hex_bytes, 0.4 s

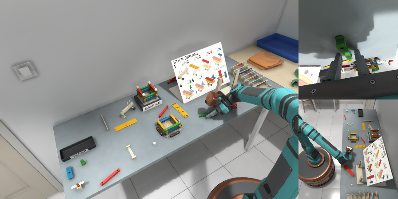R 285 883 797, -73 68 -5, 6 0 -100, 28. Base. Camera 902, -6 67 74, 100 9 0

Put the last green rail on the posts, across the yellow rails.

7D88047E7800800800FF3800800800
